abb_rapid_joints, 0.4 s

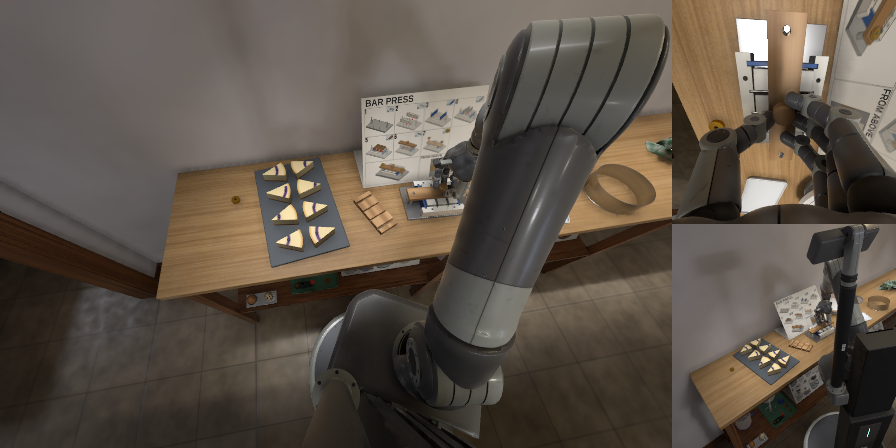R joints -21 29 -28 109 10 51 -59, 591 3 95, 7 5 -100, 90 43 9, 20, tips 0 -24 176, 30 10 178, 0 20 178, -30 5 177. Torso joints 785. Base. Camera 1 179 755, 44 16 -88, 34 -94 0
MoveAbsJ [-21.4,28.7,-27.6,109.0,10.0,50.7,-58.5], vmax, fine, tool0;
g_MoveTo 20.2;
Set_thumb [0.0,-23.6,176.1];
Set_index [30.3,9.6,177.8];
Set_middle [0.0,20.0,178.3];
Set_ring [-30.3,5.5,176.5];
Set_torso [785.0];
Set_base [0.0,0.0,0.0];

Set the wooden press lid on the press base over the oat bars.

MoveAbsJ [-21.1,29.2,-27.2,109.1,10.6,49.9,-58.6], vmax, fine, tool0;
g_MoveTo 5.1;
Set_thumb [0.0,-16.1,174.0];
Set_index [30.3,5.2,176.1];
Set_middle [0.0,11.4,175.4];
Set_ring [-30.3,5.3,176.5];
